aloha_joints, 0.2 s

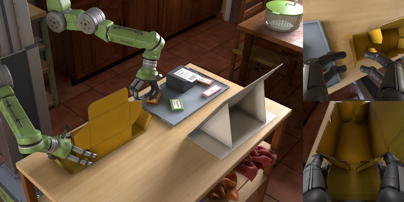R joints 11 8 50 22 84 -110 22, 559 -97 32, 2 76 -65, 100 -3 0, 126, tips 19 -76 145, 18 75 146, -18 72 147, -18 -74 147. L joints 17 -1 88 3 58 -108 95, 570 244 108, 14 -36 -92, -25 -91 32, 38, tips 18 31 134, 18 -23 129, -18 -24 130, -18 24 130. Torso joints 745. Base. Camera 1498 -717 1068, -55 60 -59, 73 69 3
[0.296, -0.014, 1.542, 0.061, 1.007, -1.893, 1.650, 0.30, 0.018, 0.031, 0.134, 0.018, -0.023, 0.129, -0.018, -0.024, 0.130, -0.018, 0.024, 0.130, 0.192, 0.143, 0.868, 0.380, 1.472, -1.917, 0.375, 1.00, 0.019, -0.076, 0.145, 0.018, 0.075, 0.146, -0.018, 0.072, 0.147, -0.018, -0.074, 0.147, 0.745, 0.000, 0.000, 0.000]

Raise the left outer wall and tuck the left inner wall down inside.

[0.300, 0.008, 1.520, 0.047, 1.003, -1.881, 1.683, 0.31, 0.018, 0.028, 0.130, 0.018, -0.026, 0.131, -0.018, -0.025, 0.131, -0.018, 0.025, 0.131, 0.192, 0.144, 0.868, 0.379, 1.472, -1.917, 0.376, 0.96, 0.019, -0.074, 0.146, 0.018, 0.071, 0.147, -0.018, 0.072, 0.147, -0.018, -0.073, 0.147, 0.745, 0.000, 0.000, 0.000]
